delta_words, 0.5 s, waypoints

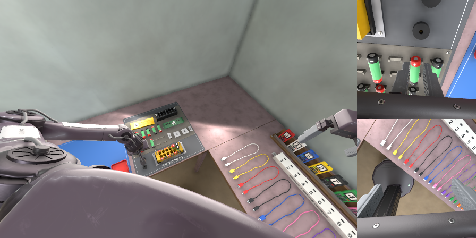R 429 352 157, 0 100 0, 94 0 -34, 110. L -230 760 306, -11 97 24, -91 0 -40, 21. Base. Head 20 54. Camera 1608, 0 81 58, 100 0 0

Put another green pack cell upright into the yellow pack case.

R right 0 L right 1 down 22 tipaway 0 open 7 B500500500
